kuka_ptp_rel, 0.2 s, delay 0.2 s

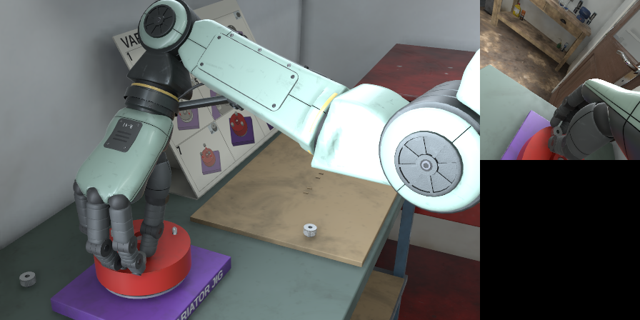R joints 10 27 78 39 -107 -88, 611 26 893, 0 0 -100, 2 100 0, 14, tips 20 38 149, 31 70 150, 8 70 150, -13 48 80. Torso joints 703. Camera 238 451 1278, 44 -79 -43, -88 -48 0

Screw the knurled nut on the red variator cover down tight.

PTP_REL {A1 0.05, A2 -0.06, A3 0.09, A4 0.08, A5 0.00, A6 -0.10}
GRIP(0.0)
SET_thumb({thumb_x 0.0, thumb_y 1.7, thumb_z -0.5})
SET_index({index_x -0.6, index_y -1.5, index_z -0.2})
SET_middle({middle_x -0.1, middle_y -1.1, middle_z -0.3})
SET_ring({ring_x 0.0, ring_y 0.0, ring_z -1.8})
